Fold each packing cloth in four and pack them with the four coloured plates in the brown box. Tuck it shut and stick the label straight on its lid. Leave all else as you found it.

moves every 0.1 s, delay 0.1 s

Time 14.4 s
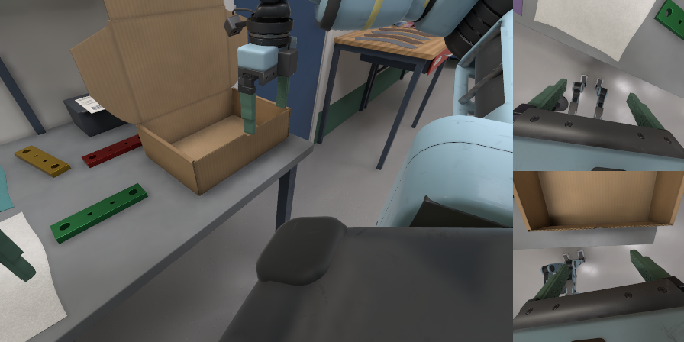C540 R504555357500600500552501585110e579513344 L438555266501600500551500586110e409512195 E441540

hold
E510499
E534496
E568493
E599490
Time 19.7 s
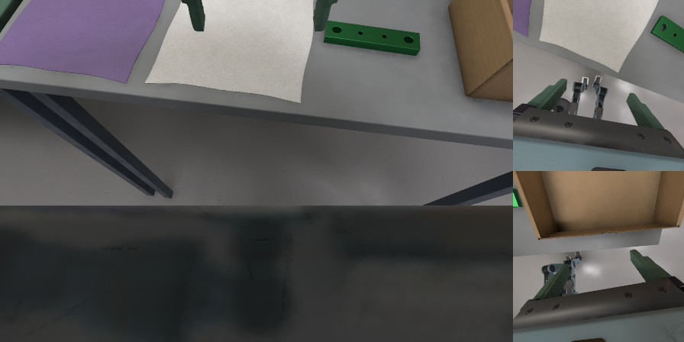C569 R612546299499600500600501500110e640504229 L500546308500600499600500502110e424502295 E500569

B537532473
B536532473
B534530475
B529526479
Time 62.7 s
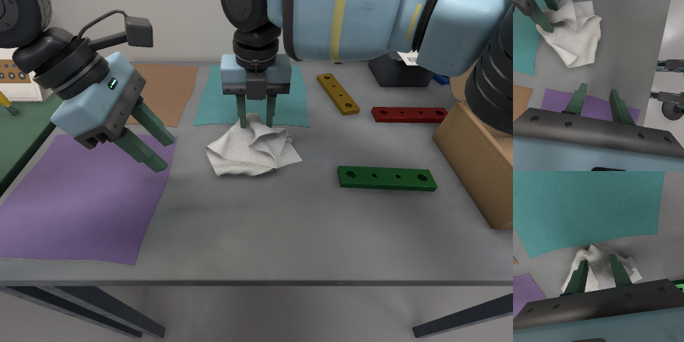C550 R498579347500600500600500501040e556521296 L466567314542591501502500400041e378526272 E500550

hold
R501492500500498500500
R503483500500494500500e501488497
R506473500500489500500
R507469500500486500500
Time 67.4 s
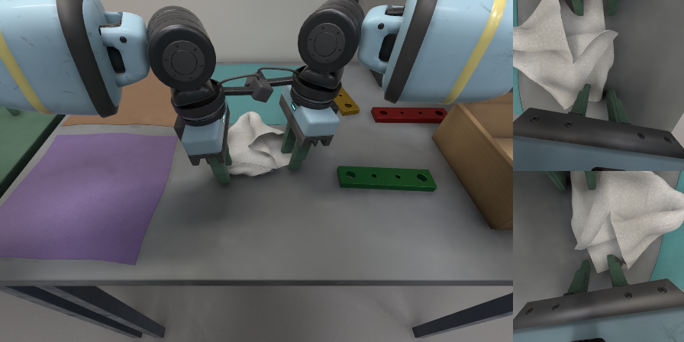C550 R514584329486599497476500597032e589527293 L486586321514599500501500400030e407525290 E500550

L500501500
hold
hold
R500502500500500500493 L500501500500500500495
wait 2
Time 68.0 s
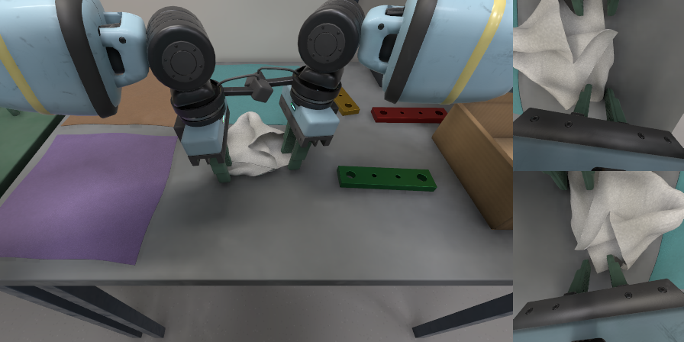C550 R514584329486599497476499597026e589527293 L486586321514599501501500400025e407525290 E500550

hold
R501502500499500499492 L500501500500500500495
hold
R500502499499500500503
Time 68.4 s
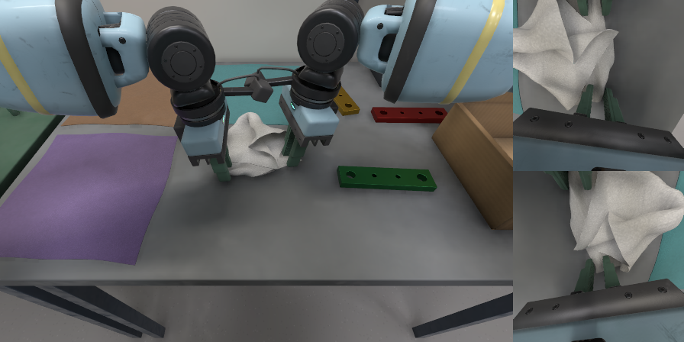C550 R514584329487599497476500597017e589527293 L486586321514599501501501400020e407524290 E500550

hold
hold
hold
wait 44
R500502500500501500492 L500501500499500500492
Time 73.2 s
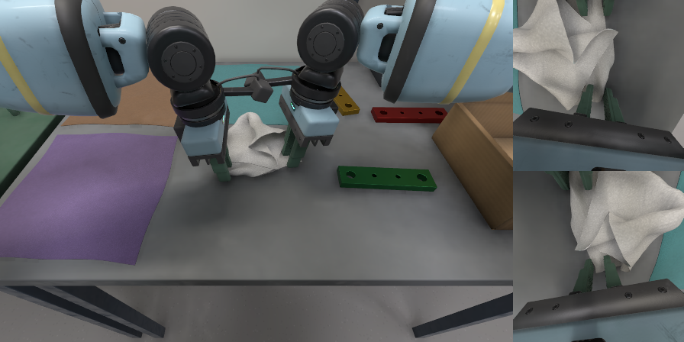C550 R514584329487599497476500597021e589527293 L486586321514599501501501400020e407524290 E500550

hold
R501502500
hold
R501502500499500500494 L500501500500500500494
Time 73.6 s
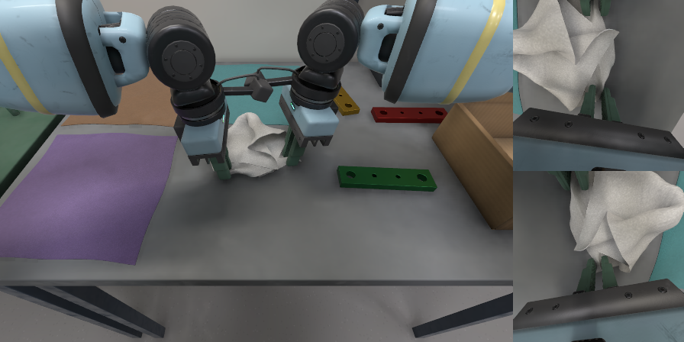C550 R514584329487599497476499597013e589527293 L486586321514599500501500400012e407525290 E500550

R501502500499500500494 L500501500500500500494
L500501500500500500495
R500502500500500500495
hold
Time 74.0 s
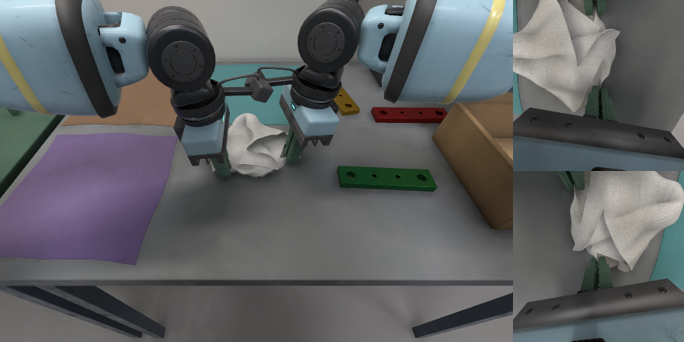C550 R514584329486599497476500597003e589527293 L486586321514599500501500400002e407525290 E500550

hold
hold
hold
hold
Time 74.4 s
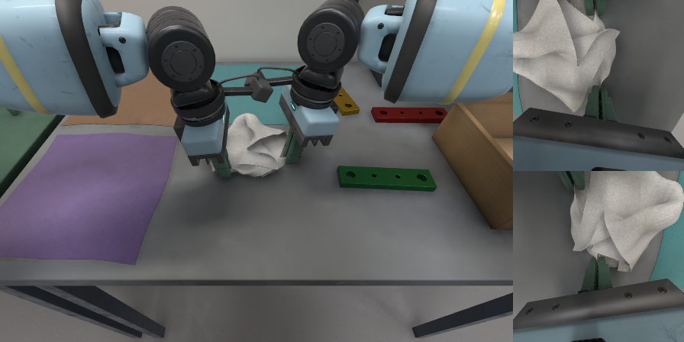C550 R514584329486599497476500597003e589527293 L486586321514599500501500400002e407525290 E500550

hold
R502498498500501500500 L497497499
R505492495500502500500 L493492498
R508482491500504500500 L488483496
R510474487499505500500 L484475495
R510470486499506500500 L484470494
